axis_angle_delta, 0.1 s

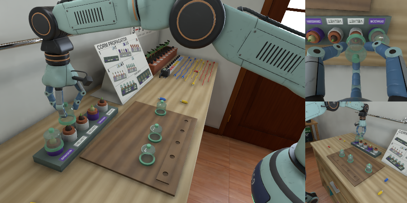R 678 77 145, -1 0 -100, 46 89 -1, 39, tips 0 -28 146, 24 13 146, -23 14 146. Base. Camera 279 454 481, 26 -83 -49, -93 -35 11

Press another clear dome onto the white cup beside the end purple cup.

position: 0.0 0.0 0.0; rotation: 0.32 -0.94 0.10 0.2; gripper: 2.4; thumb: 0.0 1.5 -0.6; index: -2.0 -1.1 -0.9; middle: 1.9 -1.1 -0.9
base: 0.0 0.0 0.0
